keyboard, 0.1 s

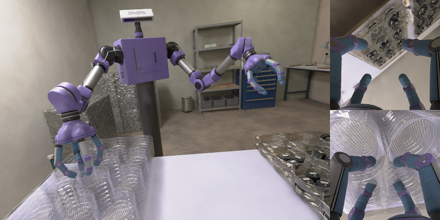R -333 350 519, 13 97 -22, 67 -25 -70, 58, tips 0 -39 179, 37 0 179, 0 39 180, -39 0 179. L 502 179 809, 26 74 -62, 96 -12 25, 100, tips 0 60 179, 60 0 179, 0 -60 179, -60 0 179. Camera 462, -3 29 96, 99 11 0

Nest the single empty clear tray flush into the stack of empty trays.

R> z9 index 1 0 0
